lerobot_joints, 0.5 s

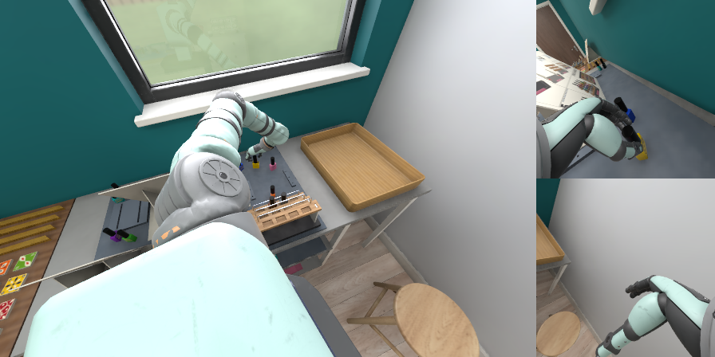R joints 117 73 -75 100 -120 102 -158, 494 -199 558, 0 0 -100, 100 0 0, 81, tips 13 -10 103, 18 89 104, 3 90 105. L joints 55 78 -100 63 111 -89 -157, 303 673 79, 9 33 -94, 97 -23 1, 30, tips 13 -18 105, 18 -61 105, 4 -61 105. Torso joints 309. Base. Head 60 48. Camera 64 70 675, 29 58 -76, 86 -50 -5
{"right_j1.pos": 116.8, "right_j2.pos": 72.8, "right_j3.pos": -75.3, "right_j4.pos": 99.9, "right_j5.pos": -120.3, "right_j6.pos": 102.0, "right_j7.pos": -157.6, "right_grip.pos": 100, "right_thumb_x.pos": 12.6, "right_thumb_y.pos": -10.4, "right_thumb_z.pos": 103.3, "right_index_x.pos": 17.8, "right_index_y.pos": 89.0, "right_index_z.pos": 104.3, "right_middle_x.pos": 3.4, "right_middle_y.pos": 89.6, "right_middle_z.pos": 105.3, "left_j1.pos": 54.8, "left_j2.pos": 77.8, "left_j3.pos": -100.2, "left_j4.pos": 63.4, "left_j5.pos": 111.2, "left_j6.pos": -88.7, "left_j7.pos": -157.1, "left_grip.pos": 37, "left_thumb_x.pos": 12.9, "left_thumb_y.pos": -18.3, "left_thumb_z.pos": 104.5, "left_index_x.pos": 18.1, "left_index_y.pos": -60.6, "left_index_z.pos": 105.1, "left_middle_x.pos": 3.5, "left_middle_y.pos": -60.7, "left_middle_z.pos": 105.1, "t1.pos": 309.1, "forward.pos": 0.0, "left.pos": 0.0, "turn_left.pos": 0.0, "pan.pos": 59.9, "tilt.pos": 48.0}

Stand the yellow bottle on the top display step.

{"right_j1.pos": 116.8, "right_j2.pos": 72.8, "right_j3.pos": -75.3, "right_j4.pos": 99.8, "right_j5.pos": -120.3, "right_j6.pos": 102.0, "right_j7.pos": -157.6, "right_grip.pos": 100, "right_thumb_x.pos": 12.6, "right_thumb_y.pos": -10.3, "right_thumb_z.pos": 103.3, "right_index_x.pos": 17.8, "right_index_y.pos": 89.0, "right_index_z.pos": 104.3, "right_middle_x.pos": 3.4, "right_middle_y.pos": 89.6, "right_middle_z.pos": 105.3, "left_j1.pos": 54.8, "left_j2.pos": 77.7, "left_j3.pos": -100.1, "left_j4.pos": 63.2, "left_j5.pos": 111.2, "left_j6.pos": -88.6, "left_j7.pos": -157.2, "left_grip.pos": 0, "left_thumb_x.pos": 13.9, "left_thumb_y.pos": -27.3, "left_thumb_z.pos": 104.5, "left_index_x.pos": 18.1, "left_index_y.pos": -49.6, "left_index_z.pos": 105.1, "left_middle_x.pos": 3.5, "left_middle_y.pos": -49.7, "left_middle_z.pos": 105.1, "t1.pos": 309.1, "forward.pos": 0.1, "left.pos": 0.0, "turn_left.pos": 0.0, "pan.pos": 59.8, "tilt.pos": 47.9}
